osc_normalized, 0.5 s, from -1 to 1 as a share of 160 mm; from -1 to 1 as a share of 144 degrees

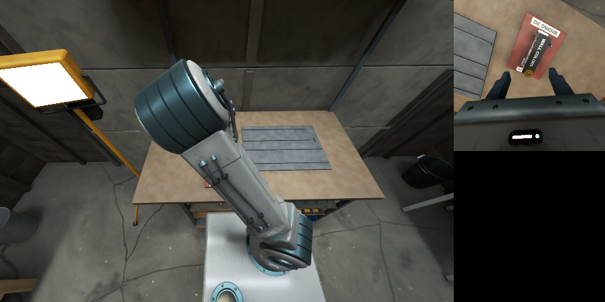R 444 158 207, 0 1 -100, -49 87 1, 70. Base. Camera -3 148 795, 59 -2 -81, -3 -100 0

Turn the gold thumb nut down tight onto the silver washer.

done
